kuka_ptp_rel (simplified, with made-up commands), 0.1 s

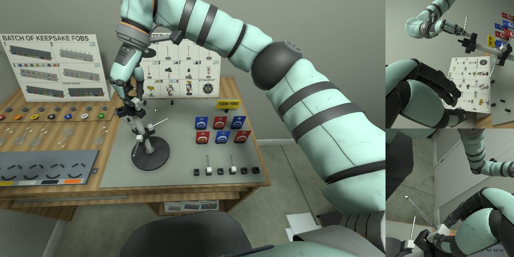R joints 95 24 -53 74 -96 113 81, 404 71 305, 0 2 -100, -74 68 1, 4, tips 13 28 104, 14 51 105, 6 37 53. L joints -4 57 51 127 140 -94 -19, 332 366 311, 56 -20 -80, -30 85 -43, 14, tips 12 -26 105, 20 -53 106, 6 -53 105. Torso joints 290. Base. Head -10 48. Camera 110 -11 551, 60 -12 -79, -18 -98 2

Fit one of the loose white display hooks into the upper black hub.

R: PTP_REL {A1 -0.37, A2 -0.04, A3 -0.06, A4 0.31, A5 -0.13, A6 -0.30, A7 0.17}
R: GRIP(0.0)
L: PTP_REL {A1 -0.03, A2 -0.03, A3 0.04, A4 -0.03, A5 0.05, A6 -0.04, A7 -0.04}
